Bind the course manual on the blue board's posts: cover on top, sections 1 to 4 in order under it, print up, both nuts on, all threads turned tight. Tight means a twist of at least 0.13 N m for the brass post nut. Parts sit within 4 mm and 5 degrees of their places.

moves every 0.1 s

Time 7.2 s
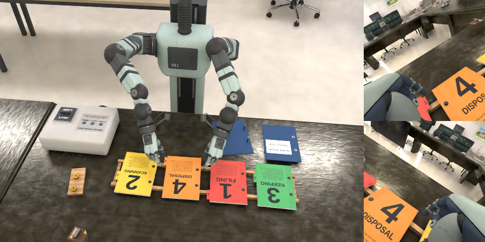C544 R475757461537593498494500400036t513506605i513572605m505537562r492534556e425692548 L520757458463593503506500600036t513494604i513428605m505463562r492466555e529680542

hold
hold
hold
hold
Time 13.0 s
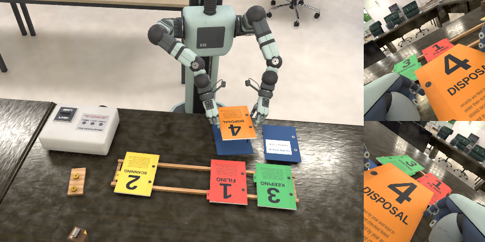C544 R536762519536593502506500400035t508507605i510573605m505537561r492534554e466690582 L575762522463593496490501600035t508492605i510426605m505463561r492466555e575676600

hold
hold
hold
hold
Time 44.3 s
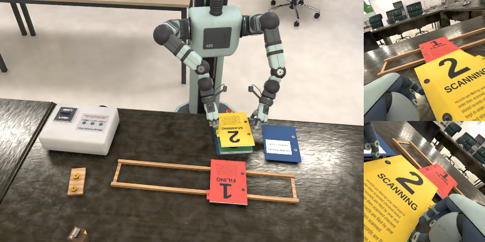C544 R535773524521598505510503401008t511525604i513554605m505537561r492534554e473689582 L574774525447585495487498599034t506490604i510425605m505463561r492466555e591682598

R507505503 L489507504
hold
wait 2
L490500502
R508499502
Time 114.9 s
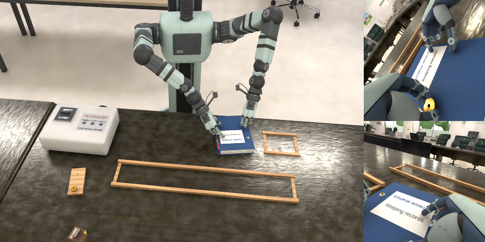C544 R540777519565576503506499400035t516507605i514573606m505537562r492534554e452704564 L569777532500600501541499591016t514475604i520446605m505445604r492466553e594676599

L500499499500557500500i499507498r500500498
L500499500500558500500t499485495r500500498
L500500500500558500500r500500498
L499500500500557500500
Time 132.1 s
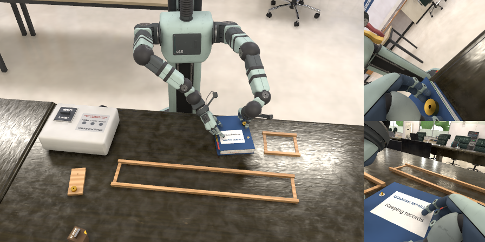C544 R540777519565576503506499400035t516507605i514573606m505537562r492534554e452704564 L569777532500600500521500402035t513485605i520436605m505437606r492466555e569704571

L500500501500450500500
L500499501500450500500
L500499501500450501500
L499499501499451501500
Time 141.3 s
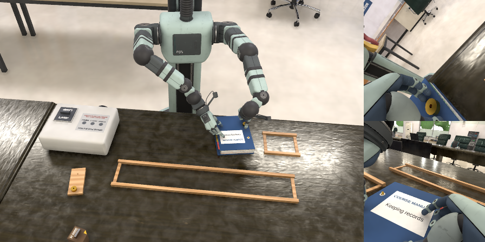C544 R540777519565576503507499400036t516506605i515573606m505537562r492534554e452704564 L569777532500600500506500400036t513485604i520437605m505437606r492466555e568705571

L500500501500461500500
L500500502500451500500
L500499501500446501500
L500499501500446501500
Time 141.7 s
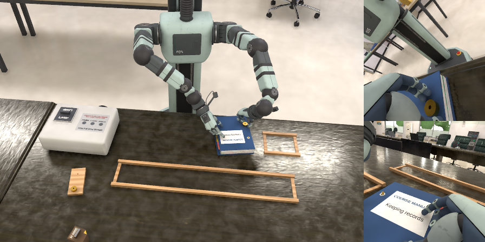C544 R540777519565576503507499400036t516506605i515573606m505537562r492534554e452704564 L569777532500600500567500425036t513485604i520437605m505437606r492466555e580700576

L500499500500446500500
L500499500500447500500
L499499500499456500500
L499500501499467500500
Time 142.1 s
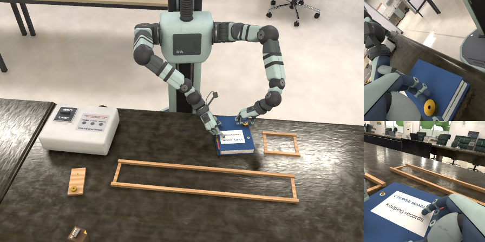C544 R540777519565576503507499400036t516506605i515573606m505537562r492534554e452704564 L569777532500600500600500491036t513485604i520437605m505437606r492466555e590690585

L500500500500482500500
L500500500500494500500
hold
hold
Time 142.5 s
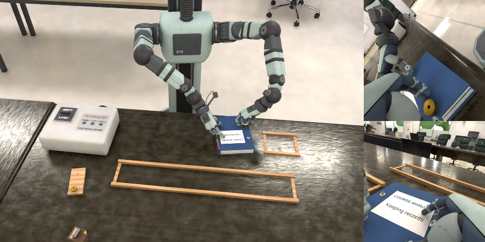C544 R540777519565576503507499400036t516506605i515573606m505537562r492534554e452704564 L569777532500600500600500507036t513485604i520437605m505437606r492466555e592688588

L499499500
L499500500t500498500i500502500m500502500
Lt500495500i500505500m500506500
L499500500t500492500i500508500m500509500
Lt500490500i500510500m500511500
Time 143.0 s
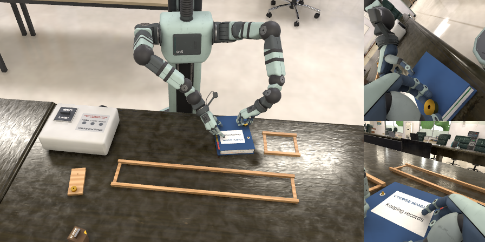C544 R540777519565576503507499400036t516506605i515573606m505537562r492534554e452704564 L569777532500600500600500507023t513479604i520443605m505444606r492466555e592688588

Lt500490500i500506500m500506500
Lt500499500i500505500
Lt500497498i499502499m500504498
Lt501487496i499506498m500508496r500500498
Lt502478492i498509496m499512494
Lt502477491i498510496m499512494r500500497
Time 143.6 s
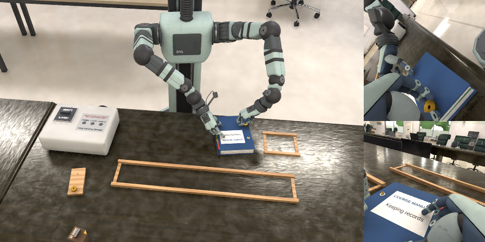C544 R540777519565576503507499400036t516506605i515573606m505537562r492534554e452704564 L569777532500600500600500507015t513476604i520449605m505447605r492466554e592688588

L500500500500501500500t501484495i499505498m500509496
L499499500500506500500r500500498
L499499500500512500500t500485495r500500498
L499500500500519500500r500500498
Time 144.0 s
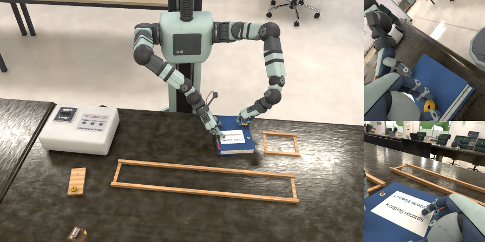C544 R540777519565576503507499400036t516506605i515573606m505537562r492534554e452704564 L569777532500600500600500498015t514476604i520449605m506447605r492466551e591689587

L499500500500524500500
L499499500500526500500t498483494i499508498m499510496r500500498
L499499501500526500500t497480493i499509497
L499500501500527500500t495478492i498511497m499510496r500499498
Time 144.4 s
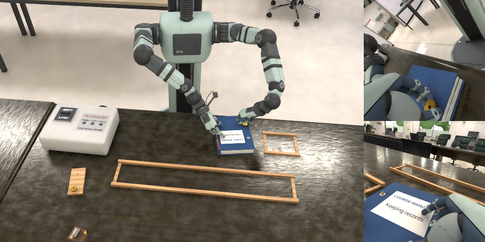C544 R540777519565576503507499400036t516506605i515573606m505537562r492534554e452704564 L569777532500600500593500463014t518475604i520449605m505449605r492466549e587695581

L499500500500526500500t494479492i498510497
L499500500500522500500i498508497m500511495
L499500500500517500500t491481492r500499499
L499500500500509500500t489481492
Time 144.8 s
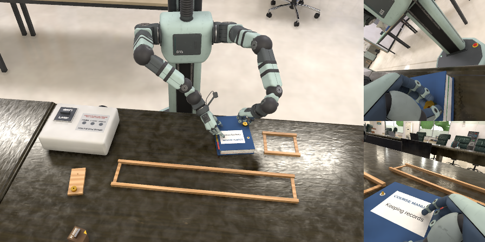C544 R540777519565576503506499400036t516506605i514573606m505537562r492534554e452704564 L570777532500600500576500435010t520472603i519451604m504448605r492465548e583700577

hold
Lt488483493
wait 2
L499500500500500500500t487483493i500506498m501512495
hold
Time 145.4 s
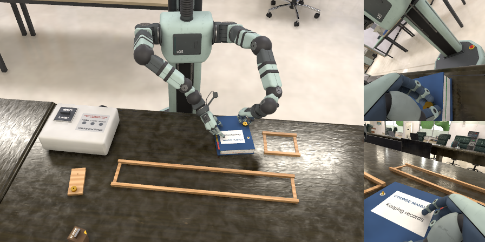C544 R540777519565576503507499400036t516507605i514574606m505537562r492534554e452704564 L570777533500600501574501433009t518472603i519452604m505448605r492464547e582700577

hold
Li500501500m499513494
Lt494485494i500499500m499512494
L496499497t495493498m500506498
L495498496t500501500i500501500m501500500
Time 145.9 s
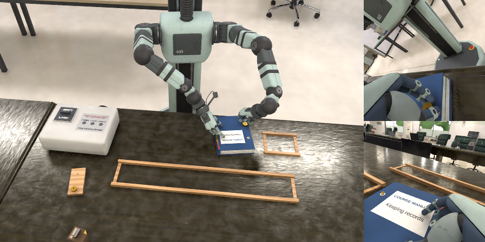C544 R540777519565576503507499400036t516506605i514574606m505537562r492534554e452704564 L570777533500600501574501433010t517473604i520453603m506447606r492464547e582700577

Li500501500
Li500500499m500499500
Lt497500500i499500499
L497499498t496501500i499500500m499498500
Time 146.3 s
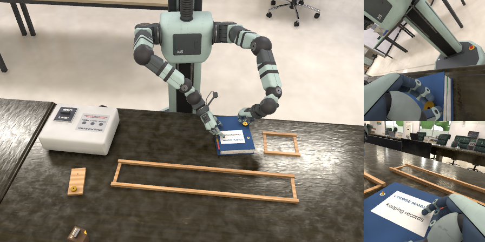C544 R540777519565576503507499400036t516506605i514573606m505537562r492534554e452704564 L570777532500600501574501433014t520475604i520451604m506446606r492464547e582700577

Lt495506500i500495500m500494499r500501501
Lt492511500i500488501m499491499r500501504
L498500499499499499500t492511500i500485501r500502505
Lt496507500i499490501r500501505
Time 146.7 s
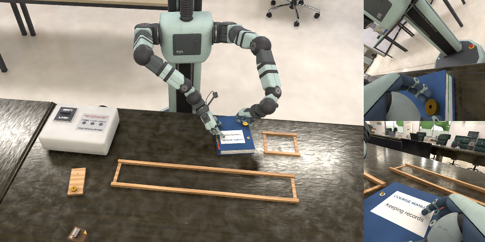C544 R540777519565576503507499400036t516506605i515573606m505537562r492534554e452704564 L569777531500600500574500433036t512486604i520438605m505437605r492466551e582700577

Lt500501500i500497500m500499500r500501504
Lr500500503
Li500501500r500500502
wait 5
L500500500t500499500i500501500m500501500
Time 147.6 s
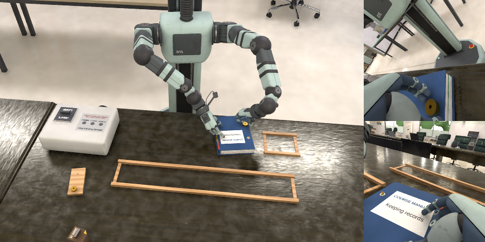C544 R540777519565576503507499400036t516506605i514573606m505537562r492534554e452704564 L569777531500600500574500433036t513485604i520437605m505437605r492466555e582700577

Lt500495500i500505500m500505500
Lt500492500i500508500m500508500
Lt500490500i500510500m500510500
L500500501t500490500i500509500
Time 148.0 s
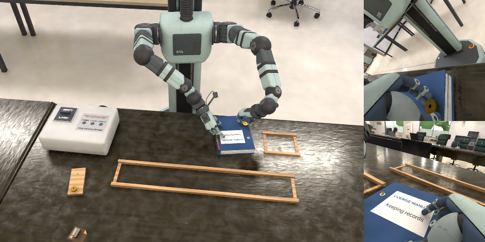C544 R540777519565576503507499400036t516506605i514573606m505537562r492534554e452704564 L569777531500600500574500433019t513478604i520446605m505446605r492466555e582700577

Lt500497501i500504500m500505500
Lt500498499m500502499
Lt501489496i499505498m499506497r500500499
Lt502479492i498509496m499509495r500500497
Lt503477491i498510496m499511495
L499500500500501500500t502477492i498511497
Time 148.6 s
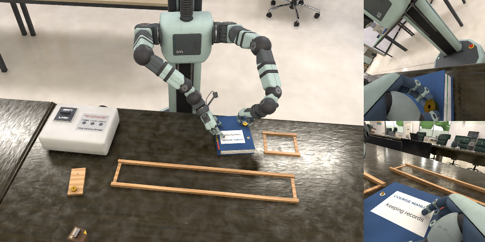C544 R540777519565576503507499400036t516506605i514573606m505537562r492534554e452704564 L570777532500600500574500433015t513476604i520448605m505447605r492466553e582700577

L499499500500506500500m500511496r500500498
L499499500500511500500t502478492i499511496r500500498
L499500500500517500500r500500498
L499500501500521500500
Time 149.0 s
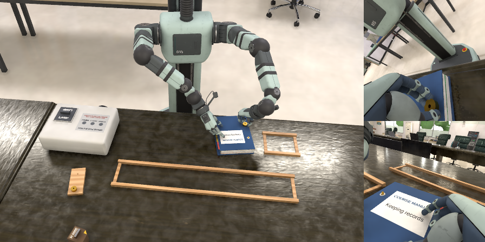C544 R540777519565576503507499400036t516506605i514573606m505537562r492534554e452704564 L570777531500600500563500423015t515476604i520448605m505448605r492466550e579702575

L499500501500523500500t499478492r500500498
L499500501500524500500
L500500501500524500500t495478492r500499498
L500500501500523499500
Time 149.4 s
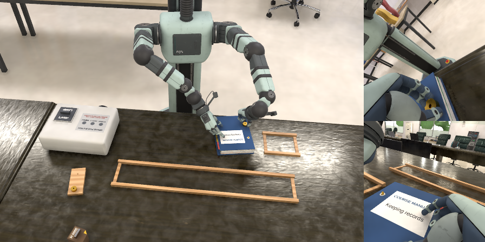C544 R540777519565576503506499400036t516506605i514573606m505537562r492534554e452704564 L570777531500600500534500406014t519475604i521448605m504450605r492466548e574705572

L499500500500520499500
L499500500500515500500t491479492r500499499
L499500500500508500500
L500500501500503500500t492483493i497510497m501507497
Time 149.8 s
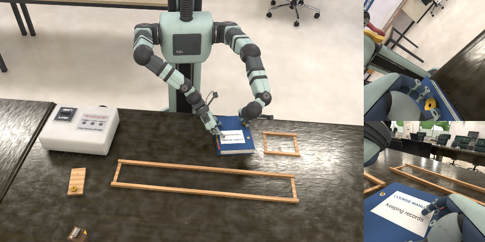C544 R540777519565576503507499400036t516506605i515573606m505537562r492534554e452704564 L569777531500600500513500401013t515475604i521447605m504449605r492465547e570706571

Lt494481492i497512496m501508496r500499500
Lt495479492i497513496
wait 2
Lt498489497i499507498m500504498
L500499501t501500500i500500499m500501500
Lt500501500i500499500m500499500
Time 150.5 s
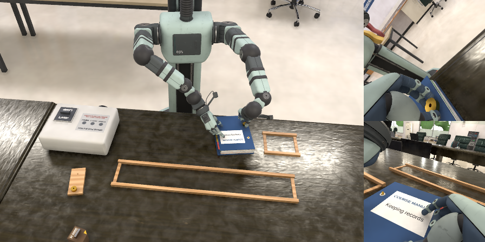C544 R540777519565576503507499400036t516506605i515573606m505537562r492534554e452704564 L569777531500600500512500401016t514476604i521447605m505449605r492464547e570706571

hold
Lt499500500i500499500m500499500
Lt499500500i500499500m500499500
Lt499504500i500495500m500495500
Lt499508500i499492500m501489500r500501504
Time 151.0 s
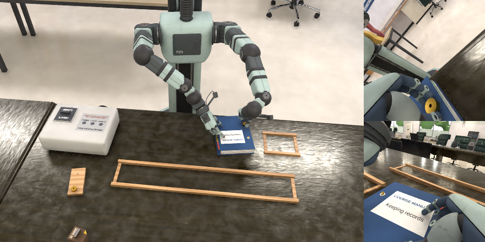C544 R540777519565576503507499400036t516506605i514573606m505537562r492534554e452704564 L569777531500600500512500401024t513480605i521442606m505444605r492464547e570706571

Lm501488500r500502505
Lt499504500m500494500r500502506
Lt500501500m500499500r500501504
Lr500500503
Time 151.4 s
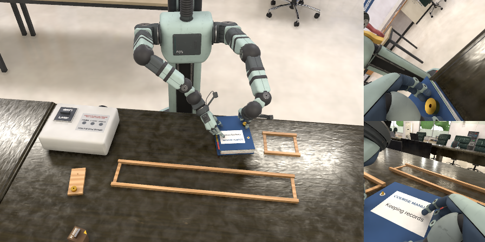C544 R540777519565576503507499400036t516506605i514573606m505537562r492534554e452704564 L569777531500600500512500401036t513485605i520437605m505436605r492466554e570706571

Lr500500502
hold
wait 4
R498504503i498502500r500500501 L500496501500491500500
R498499502t496496500i498503500 L500491501500481500500
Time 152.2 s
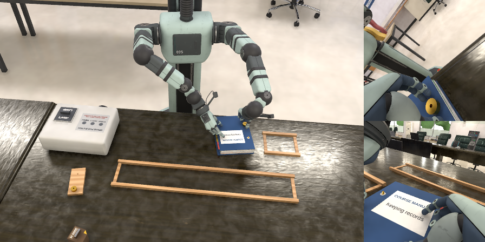C544 R540777519565576504507499400037t515506605i514575606m505537562r492534554e452703564 L570776531500600500521500402036t513485605i520437605m505437605r492466555e571705571

R499491501t497494500i498504500m500500501 L500486501500470500500
R499483501 L500482501500462500500
R499477501 L500479502500457500500
R498476502 L500478502499455500500
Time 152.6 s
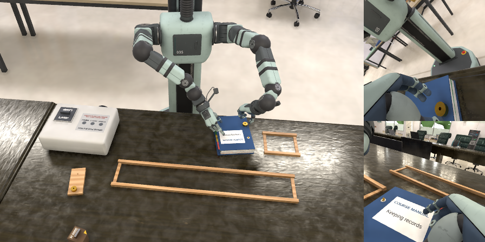C544 R540770519564577505507500400044t513500605i513578606m505537562r492534555e451699565 L570769531500600500570500429036t513485605i520437605m505437605r492466555e580698577

R493476501499501501500 L501480500499455500500
R484477501497501502500 L503482496500456500500t500501500i500498500m500498500
R469480501494500504500 L506488491500463500500t500503500i500497500m500497500
R455483501492501506500 L509493486500471500500
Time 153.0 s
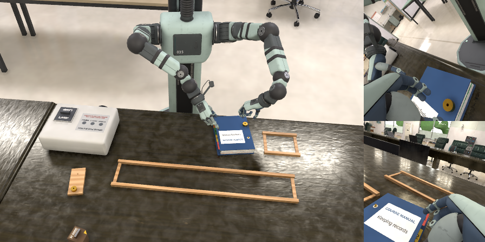C544 R531761519561580499506494400045t513500605i513578606m505537562r492534555e445691567 L572763528501600500598499480039t513487605i520435605m505434605r492466555e589688586

R449487501491501507500 L510497484500477500500t500502500
R448489502491501508500e464487512 L511499484499481500500
R449490503491501508500e463489514 L512500484499483500500
R449490503491501507500 L512500484499483500500
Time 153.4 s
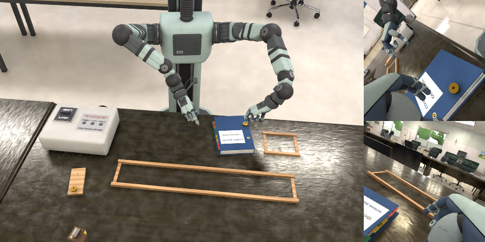C544 R509757519551585486506481402045t513500605i513578606m505537562r492534555e430684573 L577762521500600500600499509041t513488605i520434605m505434605r492466555e593690587

R449490502491501507500 L512500484499483500500
R448490502491501508500 L512500484500483500500
R448490502491501508500 L511500484500482500500
R449490502491501507500 L511500484499482500500
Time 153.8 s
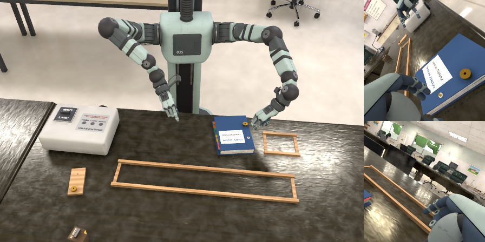C544 R487753518542587474507468405045t513500605i513578606m505537562r492534555e414681581 L583763514500600501594499534041t513488605i520434605m505434605r492466555e595693587

R449490502491501507500 L512499484499483500500
R449490502491501508500e460511527 L512499484499483500500
R450491502491501508500 L512500484500483500500
R450491502491500507500 L511500484500482500500
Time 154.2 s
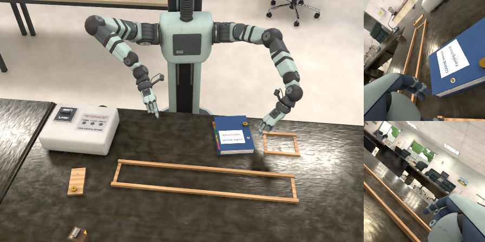C544 R465749518532586461510456411045t513500605i513578606m505537562r492534555e396685593 L589763506500600501582500557041t513488605i520434605m505434605r492466555e595695586

R449490502491500507500 L511500484499482500500
R449490502491501508500 L512500484499483499500
R450490502491501508500 L512500484500483499500
R450491501491501507500 L512500484500482500500
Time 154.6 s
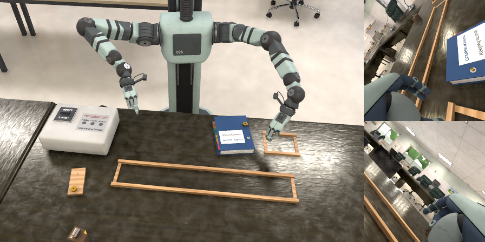C544 R442745517522583449514446417045t513500605i513578606m505537562r492534555e381696609 L594763499500600501565499576041t513488605i520434605m505434605r492466555e594698585

R452492501491501507500e476552536 L512500485499483500500
R457492502491501507500e483556530 L511499486499485500500
R465494502493501506500e491544524 L508500489500488500500
R475495501495500504500 L506500493500491500500
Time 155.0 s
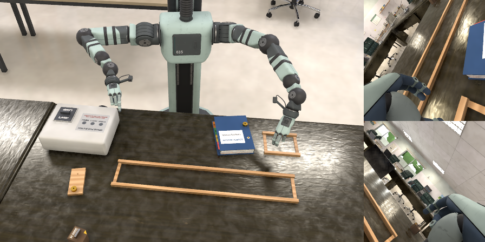C544 R425742517515578440518438424045t513500605i513578606m505537562r492534555e373718623 L598763493500600501548499588041t513488605i520434605m505434605r492466555e592701582

R487497501 L504500497
hold
R500498502
hold
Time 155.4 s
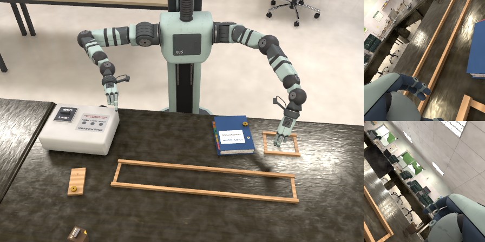C544 R423741517514578439519437425045t513500605i513578606m505537562r492534555e372722625 L599764493500600501546499589041t513488605i520434605m505434605r492466555e592701582

R500499501
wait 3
R501499502
L501499502
hold
